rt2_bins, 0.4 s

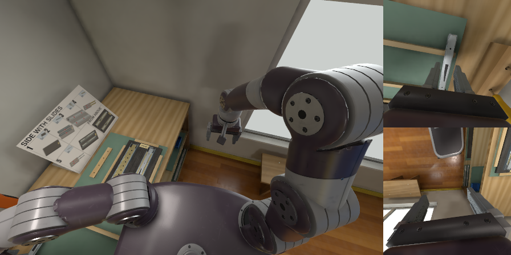R 343 -60 333, 0 0 -100, 0 100 0, 94. L -167 671 101, 1 0 -100, 13 99 0, 34. Base. Camera 9 14 888, 55 8 -83, 15 -99 0

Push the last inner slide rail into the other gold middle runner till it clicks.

0 128 128 128 128 128 128 0 125 130 128 128 128 128 162 128 128 128
